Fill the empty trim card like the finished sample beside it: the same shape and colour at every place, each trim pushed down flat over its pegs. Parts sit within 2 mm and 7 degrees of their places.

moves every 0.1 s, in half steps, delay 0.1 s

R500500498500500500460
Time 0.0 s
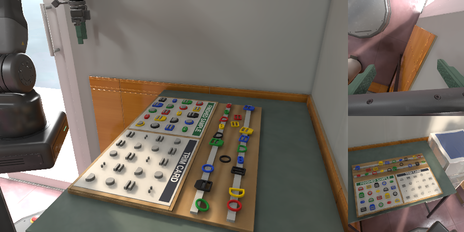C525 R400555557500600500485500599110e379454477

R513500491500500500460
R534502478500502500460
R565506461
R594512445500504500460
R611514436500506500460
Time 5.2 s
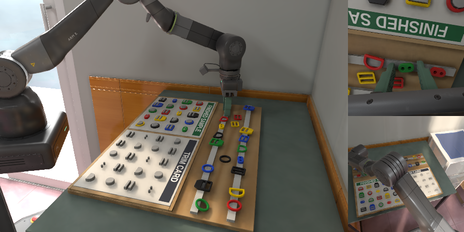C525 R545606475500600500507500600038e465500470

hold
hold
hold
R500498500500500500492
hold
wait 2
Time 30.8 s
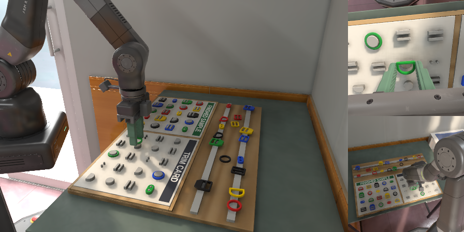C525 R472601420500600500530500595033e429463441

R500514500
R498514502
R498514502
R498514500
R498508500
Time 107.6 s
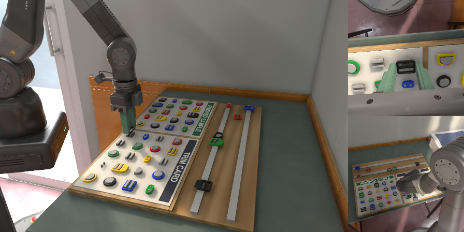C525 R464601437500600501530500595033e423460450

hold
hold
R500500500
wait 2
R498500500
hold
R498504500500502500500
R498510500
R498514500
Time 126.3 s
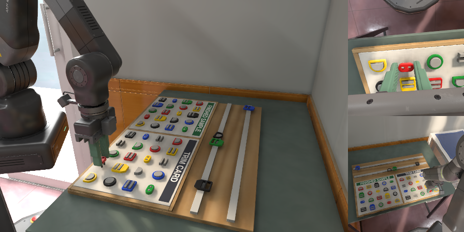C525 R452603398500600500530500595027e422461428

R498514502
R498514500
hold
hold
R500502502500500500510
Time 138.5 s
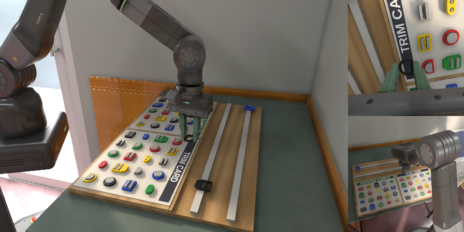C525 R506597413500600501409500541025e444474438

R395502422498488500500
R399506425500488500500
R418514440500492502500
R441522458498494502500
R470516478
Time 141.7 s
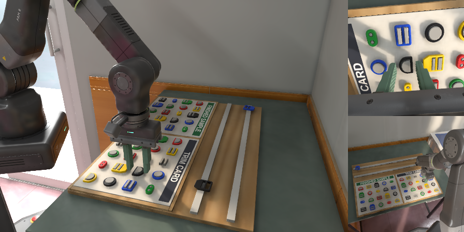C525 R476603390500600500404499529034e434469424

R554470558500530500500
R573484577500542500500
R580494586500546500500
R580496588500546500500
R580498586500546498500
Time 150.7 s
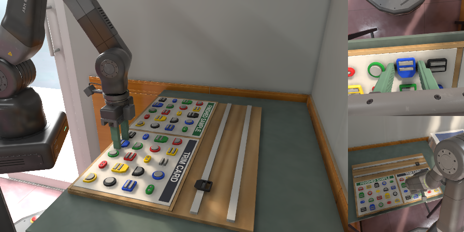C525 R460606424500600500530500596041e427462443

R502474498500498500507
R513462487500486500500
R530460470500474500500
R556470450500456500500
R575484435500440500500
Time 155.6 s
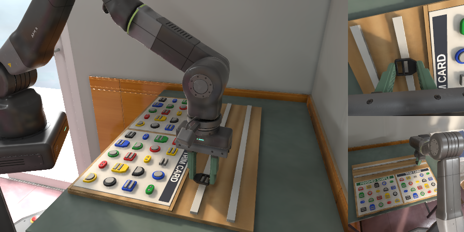C525 R514600376500600500409500542037e452486417

R480484521500572500500
R478492522500578500500
R478496522500580502500
R478498524500582500500
R478498524500582500500
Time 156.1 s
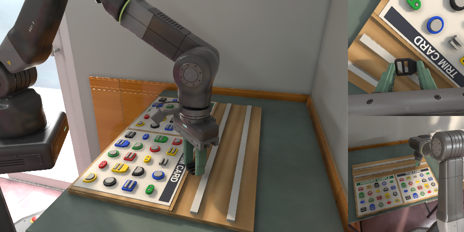C525 R509597382500600500458500591037e448481421

R476498522500580500500
R478498521500580500500
R478498522500582500500
R478500524500582500500
R478498522500580500500
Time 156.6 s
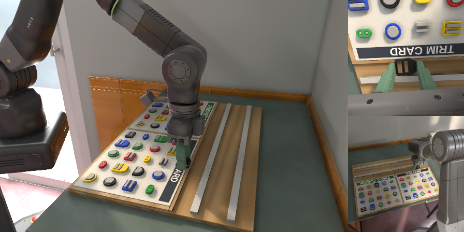C525 R503597388500600500534500594037e445477424

R478498522500580500500
R476498522500582498500
R476498522500582498500
R478498522500580500500
R478500522502580500500
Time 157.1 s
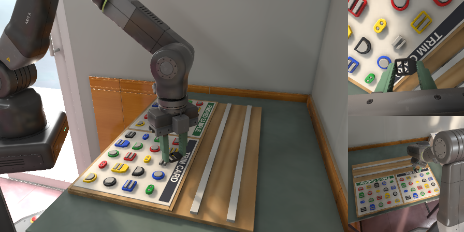C525 R498597394500600500590500543037e441473427

R478500522500582500500
R478504522500580500500
R481514519500564500500
R487522513500544500500
R493514508500524500500
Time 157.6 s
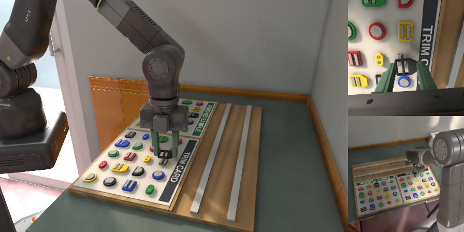C525 R493600399500600500597500477037e439471430

hold
hold
R496506500
R496514498
R498514498
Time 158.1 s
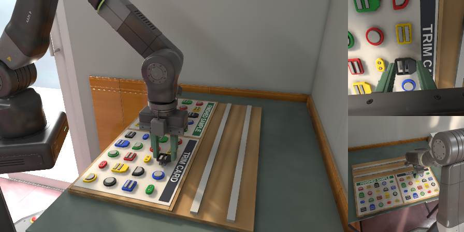C525 R492602399500600500595500470037e441472430

R498512500
R498516502
R498522502
R498522502500502500500
hold
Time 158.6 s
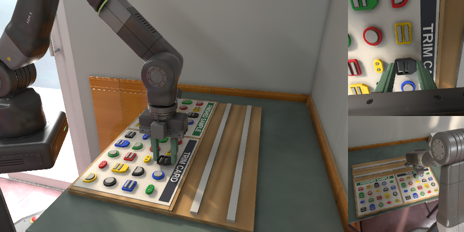C525 R492604399501600500595499470037e442473429

hold
hold
R498502502
R498492502
R498484502
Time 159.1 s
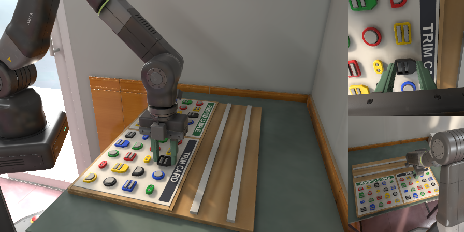C525 R492604399500600500595500469037e442474429

R498480502
hold
R498494502
hold
hold
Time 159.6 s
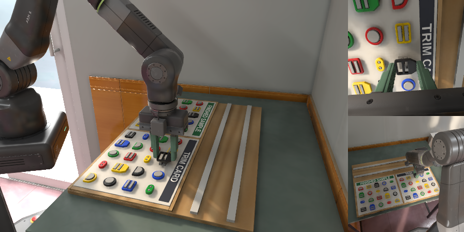C525 R492601399500600500595500469037e440472430

R498504500492500503500
R498508500483502509500
R500508502485502507500
R498506502
R496504500498500500500
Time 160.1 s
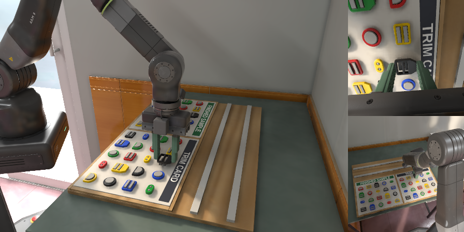C525 R493603399496600492595501469037e443473432

R498504500
R500504502
R498506502
R498508500
R496510500
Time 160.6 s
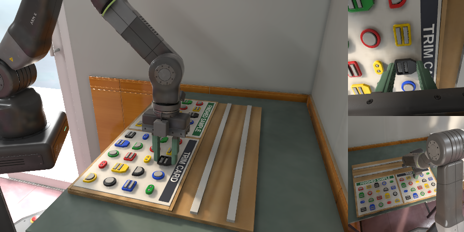C525 R492605399496600491595501469037e444474432

R496508500
hold
hold
R496500500500500502510
R496498500500500502509
hold
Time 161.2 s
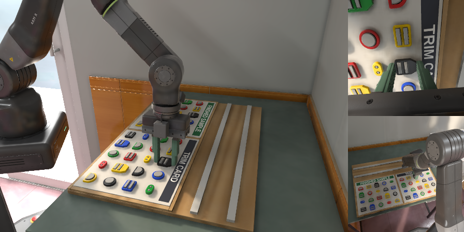C525 R492605399496599491595501469037e444475432

hold
hold
hold
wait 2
R500480502
R500458502502500500540
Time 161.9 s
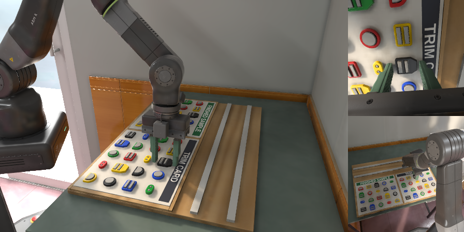C525 R492605399495599491595502469046e443474432

R498434502504500498540
R498418502506500496540
R498408504508500495540
R500408504510500495540
R500424504508500497530
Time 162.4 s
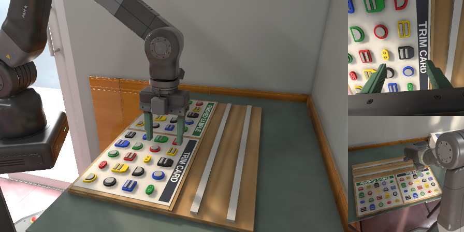C525 R492587399498600495595501469080e433466433

R500446502506500498500
R498472502
R498490500
hold
hold
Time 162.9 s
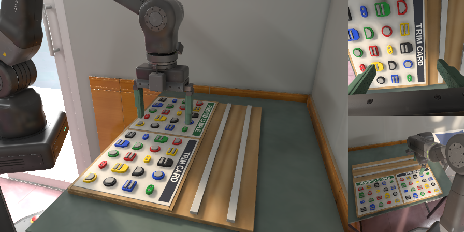C525 R493574400500600500595500469110e426462434

hold
hold
hold
hold
hold
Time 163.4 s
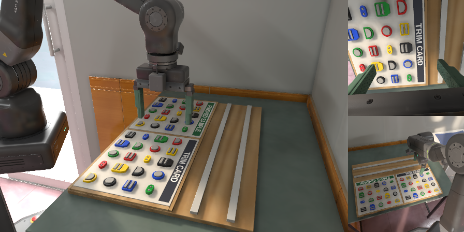C525 R493575400499600500595501469110e426462434

hold
hold
hold
hold
hold
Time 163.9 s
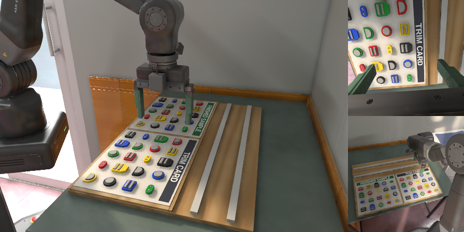C525 R493575400499600500595501469110e426462434

done
